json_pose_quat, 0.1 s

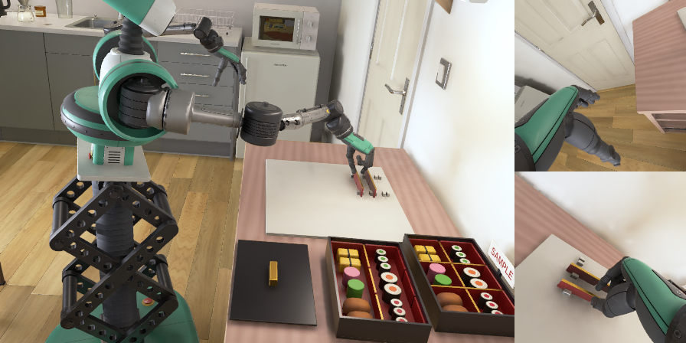R 719 -155 58, 6 -3 -100, 91 -41 7, 3, tips 14 33 125, 16 60 126, 6 43 74, -10 40 66, -22 38 59. L 423 339 211, 0 0 -100, -98 -18 0, 96, tips 15 12 123, 21 -106 124, 4 -106 125, -13 -107 122, -28 -104 102. Base. Camera -73 -1354 689, 32 85 -43, 95 -32 7
{"right": {"position": [0.719, -0.155, 0.058], "rotation": [0.028, 0.840, 0.541, 0.019], "gripper": 0.003, "thumb": [0.014, 0.033, 0.125], "index": [0.016, 0.060, 0.126], "middle": [0.006, 0.043, 0.074], "ring": [-0.010, 0.040, 0.066], "little": [-0.022, 0.038, 0.059]}, "left": {"position": [0.423, 0.339, 0.211], "rotation": [0.003, -0.767, 0.641, 0.000], "gripper": 0.096, "thumb": [0.015, 0.012, 0.123], "index": [0.021, -0.106, 0.124], "middle": [0.004, -0.106, 0.125], "ring": [-0.013, -0.107, 0.122], "little": [-0.028, -0.104, 0.102]}, "base": [0.000, 0.000, 0.000]}

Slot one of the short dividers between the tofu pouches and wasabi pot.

{"right": {"position": [0.718, -0.155, 0.038], "rotation": [0.028, 0.840, 0.541, 0.020], "gripper": 0.004, "thumb": [0.015, 0.033, 0.125], "index": [0.016, 0.061, 0.126], "little": [-0.021, 0.039, 0.059]}, "left": {"position": [0.423, 0.338, 0.211]}}
